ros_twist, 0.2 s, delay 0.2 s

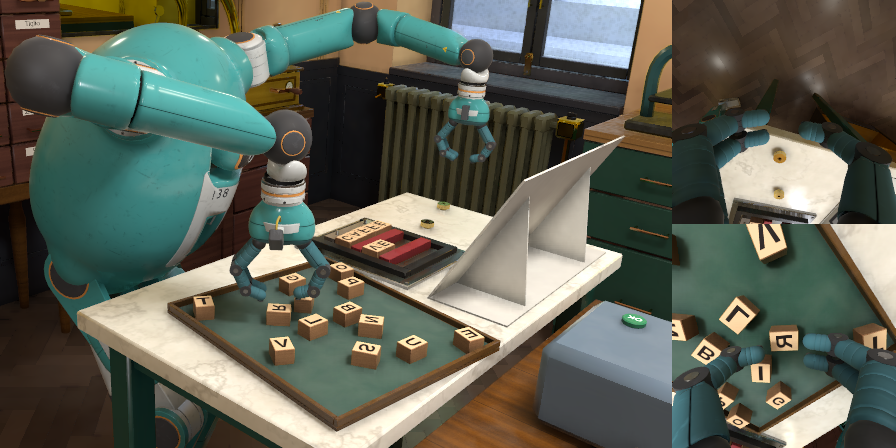R 389 -387 45, 1 0 -100, -96 -28 -1, 38, tips 0 -28 130, 12 26 131, -12 27 131. L 557 366 80, 0 0 -100, 99 -13 -1, 28, tips 0 23 130, 12 -22 131, -12 -22 131. Base. Camera 705 -1323 523, -23 91 -34, 96 27 6

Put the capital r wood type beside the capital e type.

right_twist: {linear: {x: 0.001, y: -0.001, z: -0.029}, angular: {x: 0.00, y: 0.00, z: 0.00}}
right_gripper: {position: 0.038}
right_thumb: {thumb_x: 0.000, thumb_y: 0.000, thumb_z: 0.000}
right_index: {index_x: 0.000, index_y: 0.000, index_z: 0.000}
right_middle: {middle_x: 0.000, middle_y: 0.000, middle_z: 0.000}
left_twist: {linear: {x: 0.000, y: 0.000, z: 0.000}, angular: {x: 0.00, y: 0.00, z: 0.00}}
left_gripper: {position: 0.028}
left_thumb: {thumb_x: 0.000, thumb_y: 0.000, thumb_z: 0.000}
left_index: {index_x: 0.000, index_y: 0.000, index_z: 0.000}
left_middle: {middle_x: 0.000, middle_y: 0.000, middle_z: 0.000}
cmd_vel: {linear: {x: 0.000, y: 0.000}, angular: {z: 0.00}}
